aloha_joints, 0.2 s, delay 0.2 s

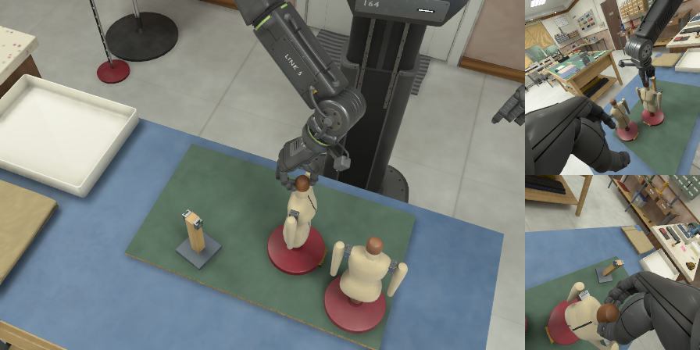R joints 114 19 -133 93 98 -75 144, 533 -140 291, -4 23 -97, 19 -96 -23, 24, tips 12 20 104, 20 55 105, 6 57 105, -9 36 47, -18 35 43. L joints 135 71 -122 122 116 -52 15, 434 190 464, -18 -26 -95, -82 57 0, 24, tips 12 -14 104, 13 -64 106, 5 -37 62, -8 -34 56, -18 -33 50. Torso joints 872. Base. Camera 1134 -91 1149, -57 -12 -81, -20 98 0
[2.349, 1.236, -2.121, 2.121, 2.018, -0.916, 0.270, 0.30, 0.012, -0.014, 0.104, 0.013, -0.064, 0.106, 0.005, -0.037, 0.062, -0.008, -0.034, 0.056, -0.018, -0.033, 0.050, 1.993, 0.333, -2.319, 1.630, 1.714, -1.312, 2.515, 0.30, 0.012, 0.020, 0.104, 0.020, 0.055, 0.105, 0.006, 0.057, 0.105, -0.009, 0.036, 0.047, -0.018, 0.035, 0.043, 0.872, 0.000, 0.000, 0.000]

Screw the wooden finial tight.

[2.351, 1.238, -2.122, 2.126, 2.015, -0.915, 0.275, 0.30, 0.012, -0.014, 0.104, 0.013, -0.064, 0.106, 0.005, -0.037, 0.062, -0.008, -0.034, 0.056, -0.018, -0.033, 0.050, 1.996, 0.298, -2.345, 1.577, 1.823, -1.342, 2.638, 0.11, 0.012, 0.041, 0.098, 0.018, 0.047, 0.102, 0.005, 0.047, 0.101, -0.009, 0.036, 0.047, -0.018, 0.034, 0.044, 0.873, 0.000, 0.000, 0.000]
